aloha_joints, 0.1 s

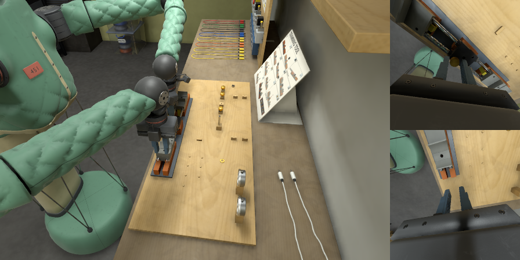R joints 98 56 -98 120 -88 86 -26, 667 -237 163, 1 0 -100, 100 1 1, 21. L joints 96 33 -103 119 89 -79 -67, 630 22 99, 0 0 -100, 47 -88 0, 28. Torso joints 679. Base. Camera 866 -743 720, -13 73 -67, 99 15 -3
[1.674, 0.581, -1.802, 2.075, 1.557, -1.372, -1.161, 0.26, 1.702, 0.970, -1.711, 2.097, -1.537, 1.502, -0.462, 0.19, 0.679, 0.000, 0.000, 0.000]

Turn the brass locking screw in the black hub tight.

[1.677, 0.582, -1.805, 2.076, 1.559, -1.370, -0.958, 0.26, 1.702, 0.970, -1.711, 2.097, -1.537, 1.502, -0.462, 0.19, 0.679, 0.000, 0.000, 0.000]
